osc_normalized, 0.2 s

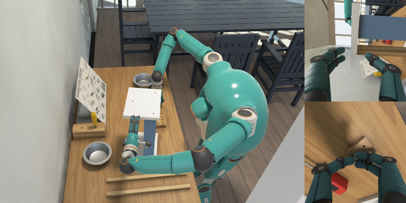R 338 -329 44, 0 -1 -100, -75 66 0, 0, tips 0 -10 129, 12 8 131, -12 6 129. L 508 135 368, -22 -98 0, 0 0 -100, 49, tips 0 33 145, 12 -33 147, -12 -32 147. Base. Camera 566 958 1283, -11 -72 -68, -99 12 4

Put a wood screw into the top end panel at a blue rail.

[0.000, 0.000, 0.024, 0.000, 0.000, 0.000, 1.00, 0.000, 0.000, 0.000, 0.000, 0.000, 0.000, 0.000, 0.000, 0.000, 0.000, 0.000, 0.000, 0.000, 0.000, 0.000, 0.23, 0.000, 0.000, 0.000, 0.000, 0.000, 0.000, 0.000, 0.000, 0.000, 0.000, 0.000, 0.000]
